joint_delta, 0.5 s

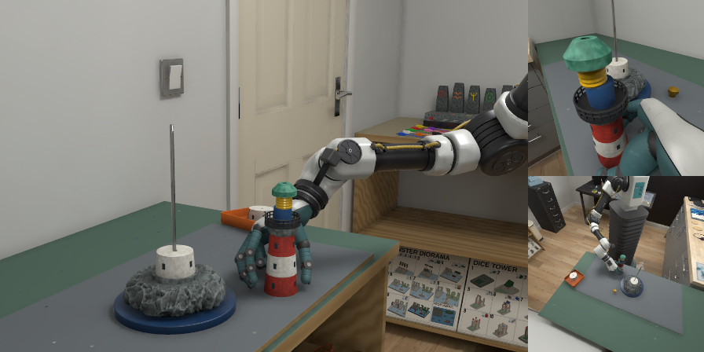R joints -3 39 97 71 -46 12, 458 -319 882, 10 64 -76, 99 -12 3, 70, tips 15 4 124, 24 89 125, 6 90 126, -10 41 63, -22 40 58. Torso joints 432. Base. Camera 764 613 1268, -28 -93 -22, -96 29 1

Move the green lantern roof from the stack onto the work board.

R498526485539508481501t500499500i500500500m500500500r500499503l501500501 B500500500
